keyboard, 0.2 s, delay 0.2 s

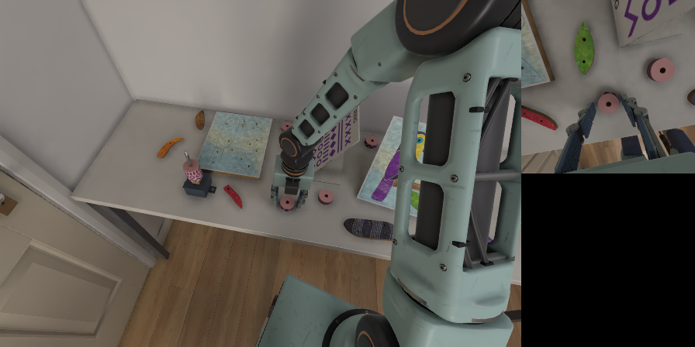R 81 689 353, -1 100 0, 99 1 -14, 58. Base. Camera 721, 0 84 55, 100 0 0

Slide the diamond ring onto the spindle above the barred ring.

> f1
